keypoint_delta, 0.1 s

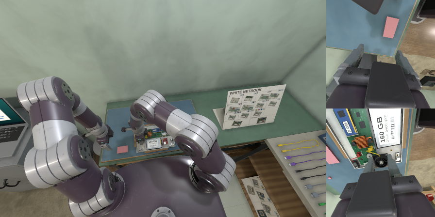R -140 786 313, 0 100 0, 15 0 -99, 40. L -323 729 277, 0 100 0, 15 0 -99, 94. Base. Camera 853, 0 81 58, 100 0 0

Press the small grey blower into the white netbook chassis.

R500506497502500487498500512 L500500500500500500500500500 B500500500
